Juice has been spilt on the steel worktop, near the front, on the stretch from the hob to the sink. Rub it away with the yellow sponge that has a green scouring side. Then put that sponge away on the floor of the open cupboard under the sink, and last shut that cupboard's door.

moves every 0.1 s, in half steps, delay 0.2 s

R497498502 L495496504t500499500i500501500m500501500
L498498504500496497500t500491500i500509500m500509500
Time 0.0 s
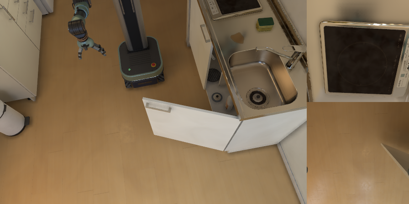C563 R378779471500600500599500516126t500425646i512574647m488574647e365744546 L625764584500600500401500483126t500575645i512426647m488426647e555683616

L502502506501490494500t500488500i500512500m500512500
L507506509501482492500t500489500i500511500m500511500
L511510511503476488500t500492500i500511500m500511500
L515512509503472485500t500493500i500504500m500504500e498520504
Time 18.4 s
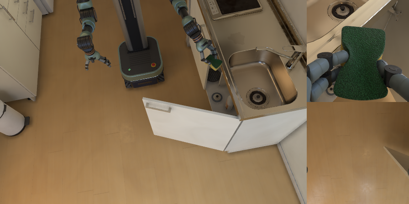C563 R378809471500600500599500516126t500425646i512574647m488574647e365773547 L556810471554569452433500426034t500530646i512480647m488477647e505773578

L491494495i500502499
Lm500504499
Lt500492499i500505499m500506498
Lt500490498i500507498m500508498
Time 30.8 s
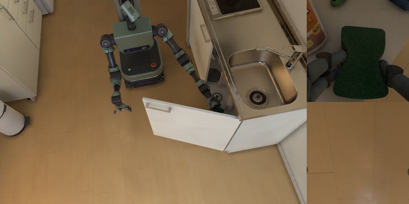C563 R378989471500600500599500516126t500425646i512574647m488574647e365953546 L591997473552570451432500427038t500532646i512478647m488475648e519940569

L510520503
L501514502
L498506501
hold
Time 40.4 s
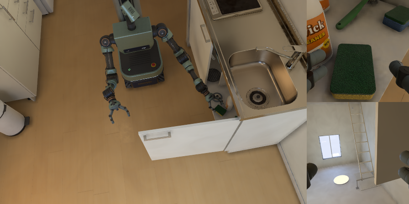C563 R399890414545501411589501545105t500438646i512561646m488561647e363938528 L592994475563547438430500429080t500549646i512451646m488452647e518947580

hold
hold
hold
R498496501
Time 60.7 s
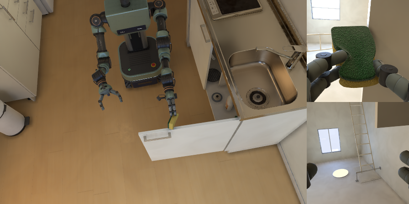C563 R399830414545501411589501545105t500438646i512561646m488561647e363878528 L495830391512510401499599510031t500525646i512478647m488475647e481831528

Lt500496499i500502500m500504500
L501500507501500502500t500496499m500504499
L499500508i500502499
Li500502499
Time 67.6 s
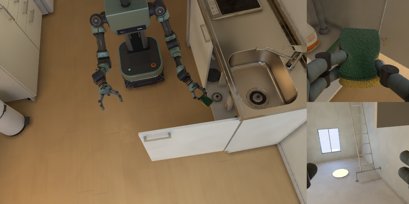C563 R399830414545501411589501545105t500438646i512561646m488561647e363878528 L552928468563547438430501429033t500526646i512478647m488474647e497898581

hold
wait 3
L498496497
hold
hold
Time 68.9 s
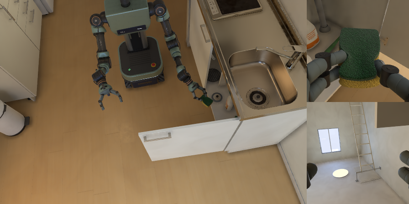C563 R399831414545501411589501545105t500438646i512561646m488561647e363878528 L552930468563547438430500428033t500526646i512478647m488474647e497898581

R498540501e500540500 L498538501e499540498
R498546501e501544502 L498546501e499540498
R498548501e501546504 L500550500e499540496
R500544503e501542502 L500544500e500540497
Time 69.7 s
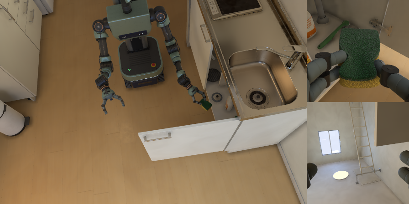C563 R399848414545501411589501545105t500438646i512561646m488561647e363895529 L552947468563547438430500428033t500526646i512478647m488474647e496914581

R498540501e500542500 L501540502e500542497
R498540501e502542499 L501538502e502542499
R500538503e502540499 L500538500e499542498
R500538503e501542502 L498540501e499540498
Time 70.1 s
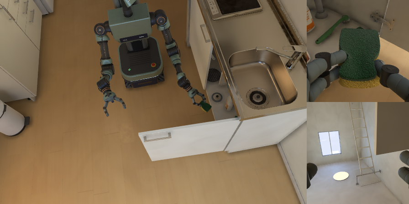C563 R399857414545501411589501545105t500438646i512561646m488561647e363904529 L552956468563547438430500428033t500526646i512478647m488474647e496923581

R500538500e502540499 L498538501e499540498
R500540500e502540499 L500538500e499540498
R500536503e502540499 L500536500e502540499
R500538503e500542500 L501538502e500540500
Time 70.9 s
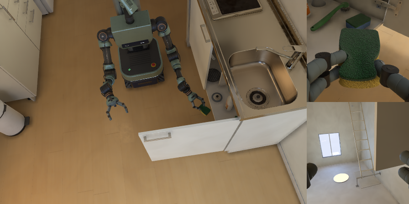C563 R399875414545501411589501545105t500438646i512561646m488561647e363922529 L553974468563547438430500428033t500526646i512478647m488474647e497941581

R500540500e502542499 L500540500e500542497
R500536503e502540499 L500538500e499542498
R500532503e502540499 L500532500e502542499
R498522501e502532496 L498522501e503536500
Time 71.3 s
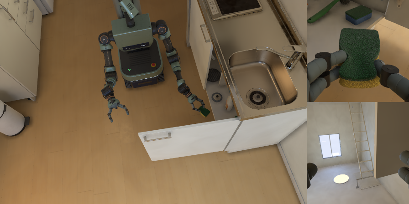C563 R399884414545501411589501545105t500438646i512561646m488561647e363931528 L552983468563547438430500428033t500526646i512478647m488474647e497950581

R498514501e500520497 L498512501e500522500
L501504502
hold
hold
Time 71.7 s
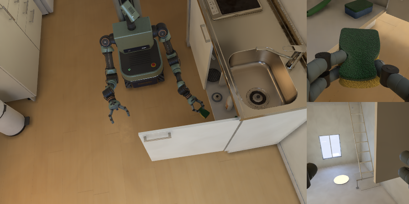C563 R399890414545501411589501545105t500438646i512561646m488561647e363938528 L552989468563547438430500428033t500526646i512478647m488474647e497958581

hold
hold
L518504501
L540512502500502500500
L559516505501504502500
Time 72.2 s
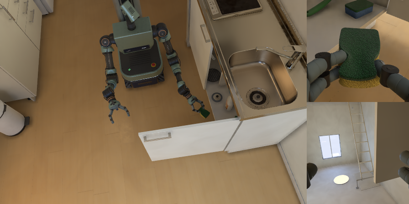C563 R399890414545501411589501545105t500438646i512561646m488561647e363938528 L553989468563547438430500428033t500526646i512478647m488474647e497957581

L576516510
L583514512
L583512516
L580508519
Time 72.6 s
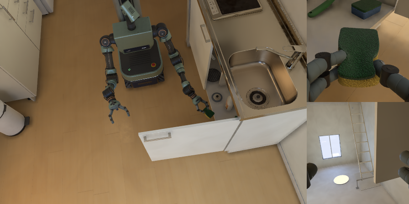C563 R399890414545501411589501545105t500438646i512561646m488561647e363938528 L565992469562548438429500429033t500526646i512478647m488474647e505954580

L573510519499498498500
L565514518
L553518517500498500500
L537522512
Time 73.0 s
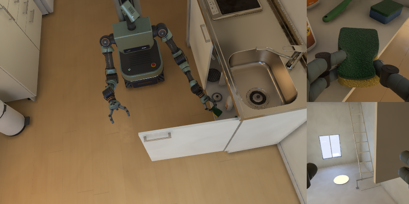C563 R399890414545501411589501545105t500438646i512561646m488561647e363938528 L582995472562547438429500429033t500526646i512478647m488474647e513949579

L522526506
L510522503
L502514503
L500506503
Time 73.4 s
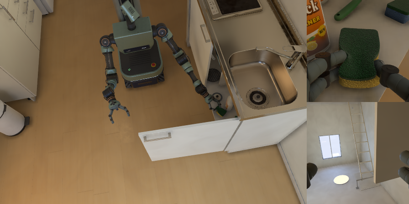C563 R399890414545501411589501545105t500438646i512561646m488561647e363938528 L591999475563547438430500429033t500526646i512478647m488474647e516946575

hold
Li500504499
L500500500
hold
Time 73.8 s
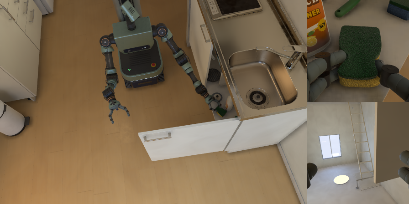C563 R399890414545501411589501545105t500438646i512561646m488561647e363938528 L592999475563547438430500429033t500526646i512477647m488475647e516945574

hold
hold
Lt500499499i500498500m500500499
Lt500511500i500487501m500489500
Lt500518500i500480500m500482499
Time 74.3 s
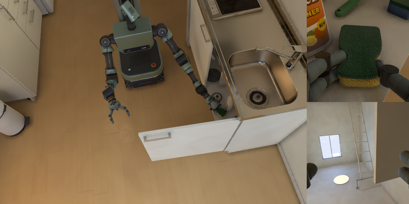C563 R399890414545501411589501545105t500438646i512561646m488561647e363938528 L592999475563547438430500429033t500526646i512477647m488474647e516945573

Lt500516499i500481499m500484499
Lt500513499i500486499m500488499
Lt500505499i500494499m500495499
Lt500501500i500499500m500499500
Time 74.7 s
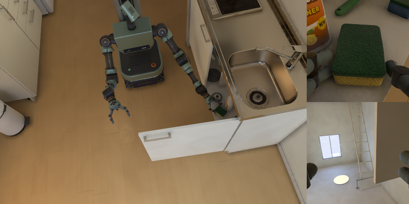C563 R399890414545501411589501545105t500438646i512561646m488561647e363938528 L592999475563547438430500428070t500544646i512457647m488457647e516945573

Lt500498500
Li500501500
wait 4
L498494501
L499482506
L500468510499498498500
L495456514500494500500
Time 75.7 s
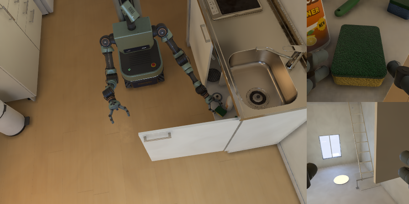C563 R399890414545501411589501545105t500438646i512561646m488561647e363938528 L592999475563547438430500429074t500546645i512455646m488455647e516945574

L489454519502492503500
L486460524509486508500
L484470528514480512500
L485478532515474513500
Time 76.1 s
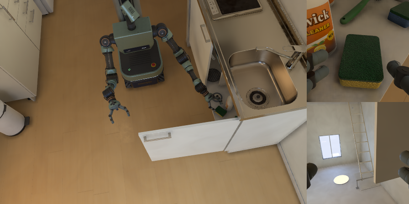C563 R399890414545501411589501545105t500438646i512561646m488561647e363938528 L591995478565548441433500426074t500546645i512455646m488455647e517948581

L485484537515472513500
L491486537515470513500
L497488538515470513500
L501490537517472512500
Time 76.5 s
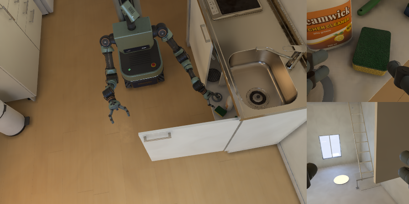C563 R399890414545501411589501545105t500438646i512561646m488561647e363938528 L587991485568560459447503415074t500546645i512455646m488455647e517948583

L508492537517474512500
L515496536515474513500
L523498536514474512500
L523498533514474512500
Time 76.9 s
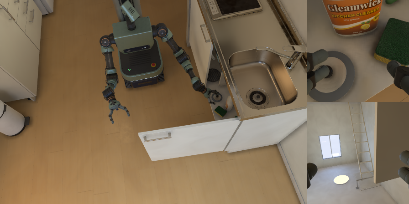C563 R399890414545501411589501545105t500438646i512561646m488561647e363938528 L588990494568570481465509407074t500546645i512455646m488455647e518946579

L520498532511478511500
L514496525509484508500
L508496517506488505500
L505496509
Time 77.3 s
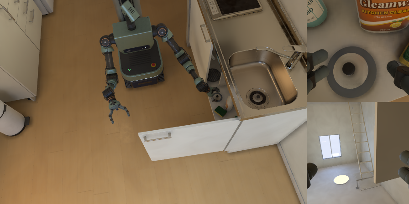C563 R399890414545501411589501545105t500438646i512561646m488561647e363938528 L592990502563577501481516403074t500546645i512455646m488455647e520941573

L501496504501498502500
hold
hold
L502512503t500496500i500504500m500504500
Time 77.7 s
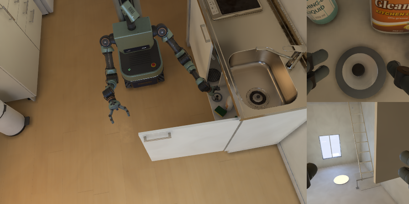C563 R399890414545501411589501545105t500438646i512561646m488561647e363938528 L593990504561579507486519403074t500546645i512455646m488455647e521939571

L505526506t500488500i500512500m500512500
L505534506t500488500i500512500m500512500
L504530505t500488500i500512500m500512500
L500526503t500488500i500512500m500512500
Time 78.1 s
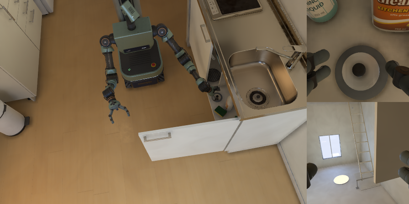C563 R399890414545501411589501545105t500438646i512561646m488561647e363938528 L594994505561579507486519403061t500539645i512461647m488461647e521939570

L500524503t500489500i500512500m500512500
L501520502t500488500i500512500m500512500
L500514500t500498500i500501500m500501500
Lt500496499i500503499m500503499
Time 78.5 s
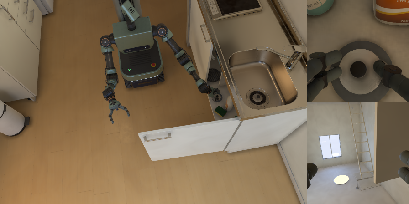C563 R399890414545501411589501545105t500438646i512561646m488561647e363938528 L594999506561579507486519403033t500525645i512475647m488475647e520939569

Lt500497500i500503500m500504500
Li500505500
Lt500497500m500504500
Lt500499500i500501500m500501500
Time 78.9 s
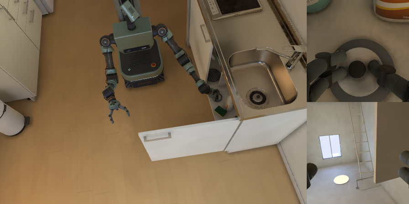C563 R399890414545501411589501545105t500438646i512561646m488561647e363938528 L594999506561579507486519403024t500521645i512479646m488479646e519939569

Lt500496499i500503499m500504499
Li500502499m500503499
Lm500503499
Li500501500m500503499
hold
Lt500497499i500501500
Lm500503499
L500498500i500501500
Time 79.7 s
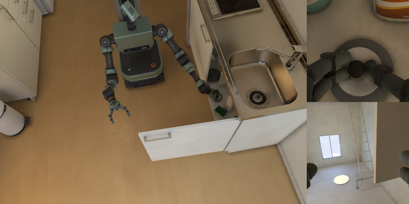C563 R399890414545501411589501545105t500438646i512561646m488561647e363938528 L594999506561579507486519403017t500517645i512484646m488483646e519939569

Lt500497499m500504499
hold
Li500501500
Lt500496499
L492498499m500505499
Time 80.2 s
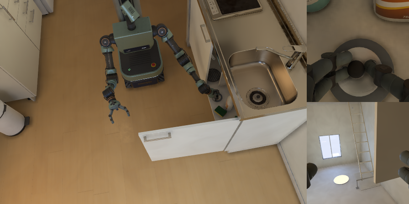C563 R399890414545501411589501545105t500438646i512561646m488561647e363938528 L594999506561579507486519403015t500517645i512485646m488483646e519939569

L484496495i500501500
L474496492t500496499
L470496490i500502500m500507498
L468496492
L467496490i500501500m500506499
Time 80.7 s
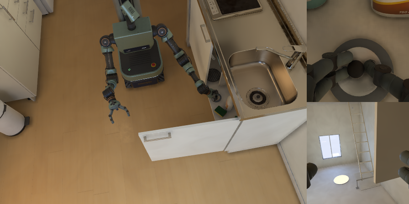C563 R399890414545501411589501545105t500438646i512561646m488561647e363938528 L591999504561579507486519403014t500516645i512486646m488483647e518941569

L468498492t500498500i500499500m500503499
L473498491i500498500
L478498494t500499500
L484498495
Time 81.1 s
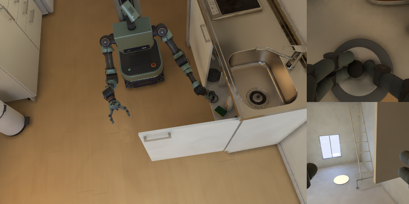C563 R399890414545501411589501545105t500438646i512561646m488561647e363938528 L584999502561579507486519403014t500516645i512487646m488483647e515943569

Li500498501m500502500
L497498500t500500499
hold
hold
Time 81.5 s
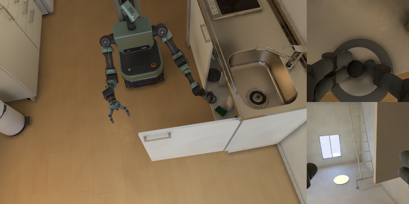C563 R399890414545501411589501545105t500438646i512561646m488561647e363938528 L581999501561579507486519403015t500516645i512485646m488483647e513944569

Lt500499500m500502499
Lt500497500i500501500m500503499
hold
Lt500497499i500501499
Lt500498499
hold
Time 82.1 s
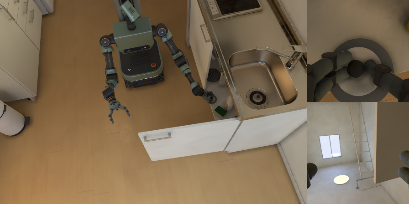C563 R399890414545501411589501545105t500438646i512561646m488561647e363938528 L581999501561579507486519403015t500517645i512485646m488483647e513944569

Lt500499499i500499500m500503499
Lt500499500
Lm500501500
Lt500499500i500501500m500500501
Lt500501500i500499500m500498500
Lt500503500i500497500m500497500
Lt500505500i500495500m500495500
Lt500510500i500491500m500492499
Lt500512501i500491501m500492500
Lt500512501
L500500500t500510501
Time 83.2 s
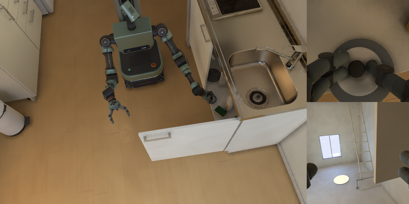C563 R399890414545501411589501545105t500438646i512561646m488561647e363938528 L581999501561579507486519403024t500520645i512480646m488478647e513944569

Lt500509500i500498500m500499500
hold
Lt500507501
R500498500
